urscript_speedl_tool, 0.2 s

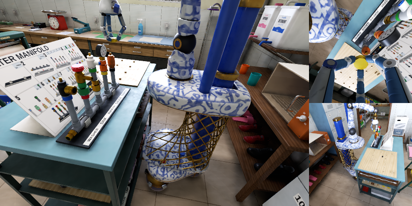R -181 141 703, 1 100 0, -100 1 1, 31, tips 0 -22 146, 21 11 146, -22 13 146. Base. Camera 1235, 3 58 82, 100 -6 0

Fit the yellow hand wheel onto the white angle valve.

speedl(in_tool([0.197, 0.057, -0.110, 0.00, 0.01, -0.11]), a=5)
rq_move(226)
set_thumb([0.000, 0.000, 0.000])
set_index([0.000, 0.000, 0.000])
set_middle([0.000, 0.000, 0.000])
set_base([0.000, 0.000, 0.00])
